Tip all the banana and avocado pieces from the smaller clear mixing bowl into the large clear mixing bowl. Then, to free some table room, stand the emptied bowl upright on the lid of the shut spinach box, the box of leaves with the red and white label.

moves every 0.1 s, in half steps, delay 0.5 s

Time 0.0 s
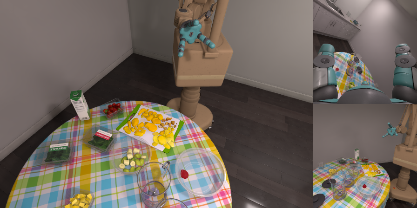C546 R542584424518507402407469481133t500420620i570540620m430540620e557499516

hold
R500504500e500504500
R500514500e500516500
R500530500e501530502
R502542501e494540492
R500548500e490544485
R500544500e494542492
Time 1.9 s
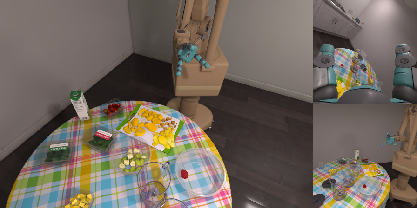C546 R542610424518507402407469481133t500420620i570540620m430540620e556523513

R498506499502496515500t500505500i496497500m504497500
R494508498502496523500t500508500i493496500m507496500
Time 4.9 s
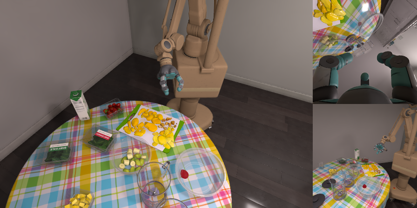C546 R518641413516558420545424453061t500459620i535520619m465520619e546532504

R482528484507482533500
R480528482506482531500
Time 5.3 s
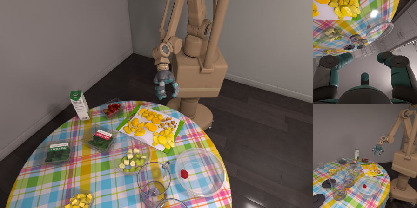C546 R513647410511565425568440458061t500459620i536521619m464521619e543535500

R483526481508482531500
R483526481508482531500
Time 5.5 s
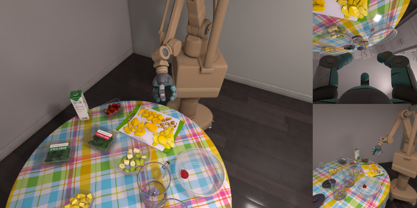C546 R511650408508569428578450462061t500459620i536521619m464521619e542537497

R485528481508480529500
R485528481508480529500
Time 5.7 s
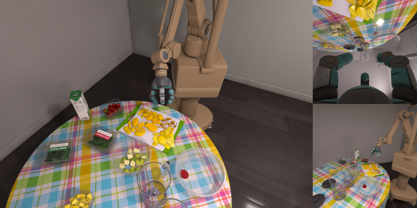C546 R509654406505571430586461467061t500459620i536521619m464521619e541538494

R485526479508480529500
R485526479508480529500
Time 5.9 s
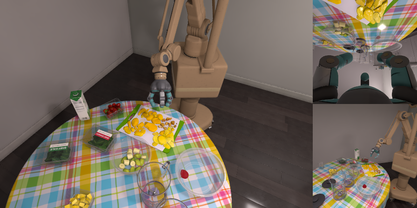C546 R507657404501574432592473472061t500459620i536521619m464521619e540540492

R485526481510480530500
R485526481510480530500
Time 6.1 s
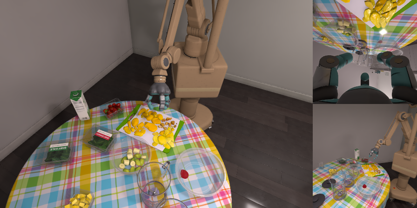C546 R505660402497576435596485478061t500459620i536521619m464521619e539542489

R487524480508480529500
R487524480510480530500
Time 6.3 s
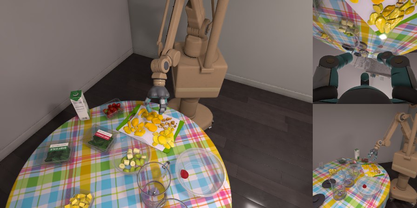C546 R503663399494577437599496486061t500459620i536521619m464521619e538545486

R486524482510480530500
R486522482511480528500
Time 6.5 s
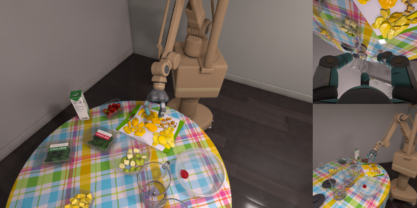C546 R501666397490578439600508494061t500459620i536521619m464521619e538547483

R488522482511480528500
R490520485511480528500
